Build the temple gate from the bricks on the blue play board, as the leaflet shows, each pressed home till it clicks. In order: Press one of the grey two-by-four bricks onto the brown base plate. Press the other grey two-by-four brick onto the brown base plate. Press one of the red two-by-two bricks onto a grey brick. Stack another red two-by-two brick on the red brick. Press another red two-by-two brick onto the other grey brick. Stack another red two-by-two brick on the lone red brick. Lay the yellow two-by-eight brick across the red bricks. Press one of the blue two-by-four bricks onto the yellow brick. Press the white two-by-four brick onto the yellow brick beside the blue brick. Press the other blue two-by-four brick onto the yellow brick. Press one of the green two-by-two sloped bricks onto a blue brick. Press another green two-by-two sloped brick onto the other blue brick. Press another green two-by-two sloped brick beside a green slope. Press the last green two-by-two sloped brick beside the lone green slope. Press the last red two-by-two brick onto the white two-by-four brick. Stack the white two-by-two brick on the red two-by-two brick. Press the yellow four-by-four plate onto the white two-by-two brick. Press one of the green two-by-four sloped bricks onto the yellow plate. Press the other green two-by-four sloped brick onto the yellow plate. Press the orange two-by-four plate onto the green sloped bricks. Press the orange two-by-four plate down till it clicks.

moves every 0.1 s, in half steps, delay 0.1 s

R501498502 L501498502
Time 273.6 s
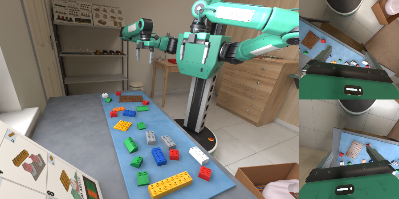C525 R496541492501600500573499432110e454500573 L557527430500600499573500432110e642486394

B503502495
B510507483
B520513467
B529518453
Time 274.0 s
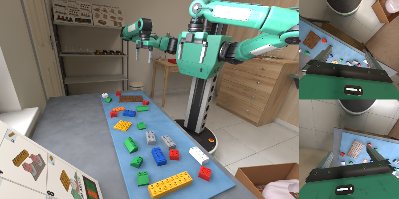C525 R494540493501600499571499429110e454500575 L553527430499600499571500429110e638486391

B536522442
B540524436
L504498502 B541524434
B538522437
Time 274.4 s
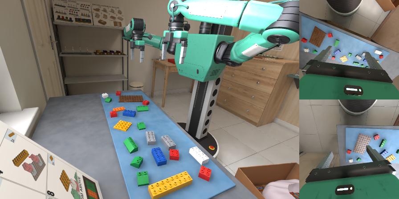C525 R481541496501600500557499418110e458500583 L528527422500600500557500418110e608486371

B533520445
B526516458
B517510472
B507504488
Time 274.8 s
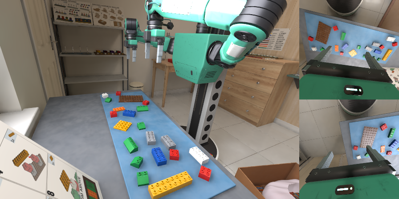C525 R472541501501600500543499410110e462500592 L507527421500600500543500410110e575486357

hold
hold
hold
hold
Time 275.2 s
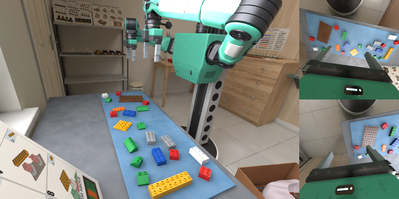C525 R472540502500600499542499409110e463500593 L506527422499600500542500409110e571486356

hold
hold
hold
R503498501
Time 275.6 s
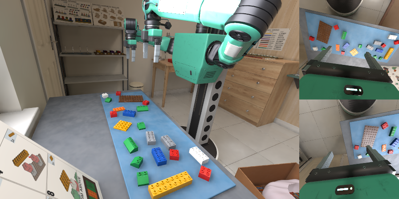C525 R472541502501600499542499409110e463500593 L505527422500600500542500409110e571486356

hold
R499500503 L502500499500502500500
R494508516500504500500 L504510488499512503500
R486516536500506500500 L504526473499524503500
R473530561501510502500 L505544453499540506500
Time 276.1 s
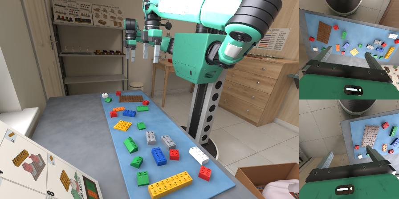C525 R471542503501600499541499409110e463501594 L506528420499600500539500408110e572487355

R462542580501516502500 L507560438498556508460
R459546587500518500500 L509572427499568510460
R460544584501516502500e544526574 L509576420501574512460e569562471
R469532566503512501500 L511578418502574511467e573556476
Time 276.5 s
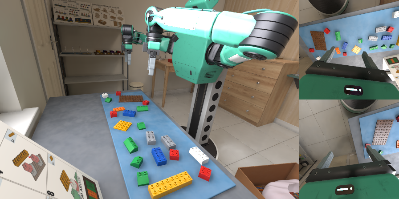C525 R463550519501600499531499405110e471508611 L506541407493600501499501400078e582499348

R481520544501508502500 L509578420502574511500e572552481
R490510521501504502500 L509580420504576509500e568548486
L510578421506576508500
L512578420507574510500
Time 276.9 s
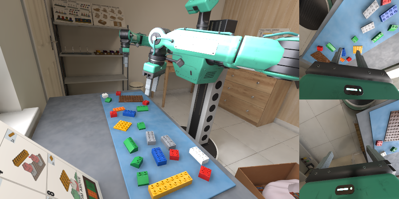C525 R458556530500600500525500403110e477511620 L508559389488599509444501417045e598511344

L513578422508574509500
L512572427507570507500
L510564436506564506500
L508548451505548504500e493510500
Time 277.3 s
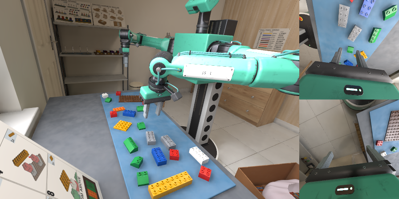C525 R458556530500600500525500403110e477511619 L510577372491597521409500459045e607519343

L508530468503532501500
L504510485500516500500
hold
L501498502
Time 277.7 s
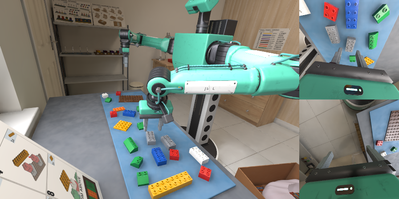C525 R458556530500600500525500403110e477511619 L511585364497597526401501485045e606521343

hold
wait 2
L501496502
R502498503
hold
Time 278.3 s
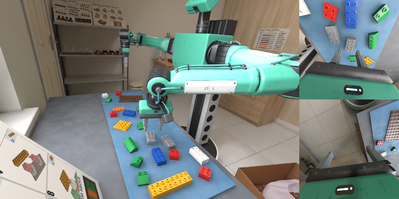C525 R458556530500600500525500403110e477511619 L511584364497597525401500485045e606521343

hold
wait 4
L502510506
L499524510
L497538509501500502500
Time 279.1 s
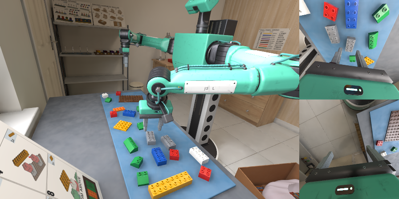C525 R458556530500600500525500403110e477511620 L511585364497597525401500485045e606521343

L496544508
L499540506
L502530503
R503498501 L503514501
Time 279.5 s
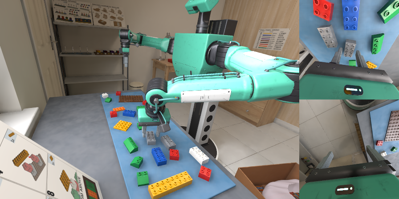C525 R458556530500600500525500403110e477511620 L510594366496596526401500485045e604524343

L500502500500500500474
L500498500
hold
hold
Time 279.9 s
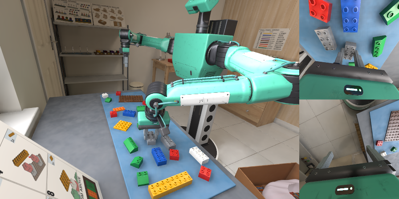C525 R458556530500600500525500403110e477511620 L510597366496596526401500485031e604525343

L501494502
L501478502
L502460503
L499452510
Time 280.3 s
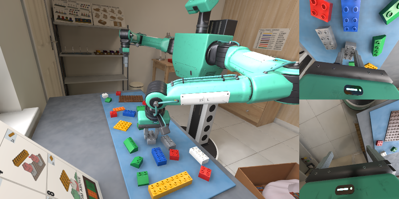C525 R458556530500600500525500403110e477511620 L510595366496596526401500485031e604525343

L497454521
L493470543e486490500
L488488568e474490501
L482496596
